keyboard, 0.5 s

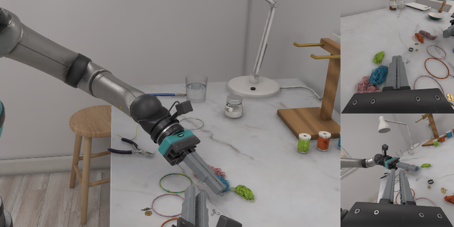R 41 414 550, 7 -1 100, 81 59 -5, 10. L 94 478 665, 64 45 -62, -63 -16 -76, 0. Camera 510, 0 43 90, 100 0 0

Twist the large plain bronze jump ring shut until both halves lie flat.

R> a4 r3 s6 e1 j3 L> d1 f14 s1 i1 q2 j1
